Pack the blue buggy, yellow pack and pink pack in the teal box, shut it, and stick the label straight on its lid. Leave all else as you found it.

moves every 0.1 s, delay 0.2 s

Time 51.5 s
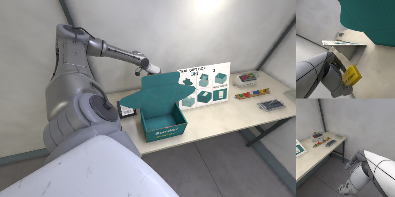C546 R661616268471587541591511540032t513518634i516584635m507547580r489543571e601624191 L512635429504595530400502507026t513481634i516425635m507451568r489453560e426543369 E552546

Lt500477495 B500498504
Lt500477495 B499493512
Lt500477495 B498488522
Lt499477495 B496482531
Lt499477495 B496477539
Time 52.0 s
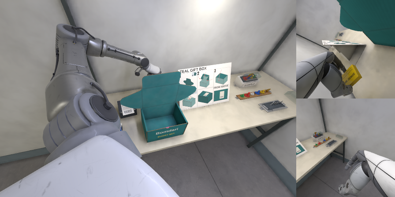C546 R661616268471587541591511540032t513518634i516584635m507547580r489543571e601624190 L512635429504596529400502507026t513481634i516425635m507451568r489453560e427543368 E552546

Lt499477495 B495472548
Lt499477495 B495469556
Lt499477495 B495464564
Lt499477495 B495461570
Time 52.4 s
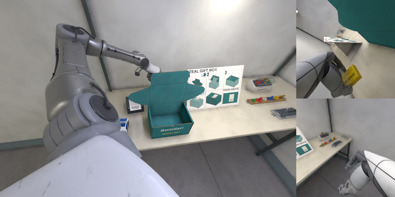C546 R661616268471587541591511540032t513518634i516584635m507547580r489543571e601624190 L512635429504595529400502507026t513481634i516425635m507451568r489453560e427542368 E552546

Lt499477495 B494458575
Lt499477495 B494455579
Lt499477495 B494453582
Lt499477495 B494451586
